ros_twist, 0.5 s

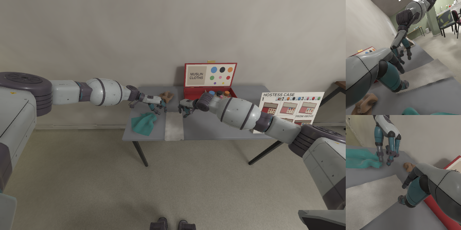R 714 -73 96, 7 13 -99, 83 55 13, 15, tips 21 33 153, 23 83 155, 8 55 93. L 721 82 110, -6 -40 -92, -12 91 -39, 15, tips 21 -33 153, 23 -83 155, 9 -54 93. Base. Head 0 48. Camera 126 0 733, 67 0 -74, 0 -100 0

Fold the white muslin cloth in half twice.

right_twist: {linear: {x: -0.090, y: -0.011, z: 0.014}, angular: {x: 0.24, y: -0.12, z: -0.20}}
right_gripper: {position: 0.015}
right_thumb: {thumb_x: 0.000, thumb_y: 0.000, thumb_z: 0.000}
right_index: {index_x: 0.000, index_y: 0.000, index_z: 0.000}
right_middle: {middle_x: 0.000, middle_y: 0.000, middle_z: 0.000}
left_twist: {linear: {x: -0.105, y: 0.002, z: 0.011}, angular: {x: -0.07, y: 0.14, z: 0.51}}
left_gripper: {position: 0.015}
left_thumb: {thumb_x: 0.000, thumb_y: 0.000, thumb_z: 0.000}
left_index: {index_x: 0.000, index_y: 0.000, index_z: 0.000}
left_middle: {middle_x: 0.000, middle_y: 0.000, middle_z: 0.000}
cmd_vel: {linear: {x: 0.000, y: 0.000}, angular: {z: 0.000}}
head: {pan: 0.00, tilt: 0.00}
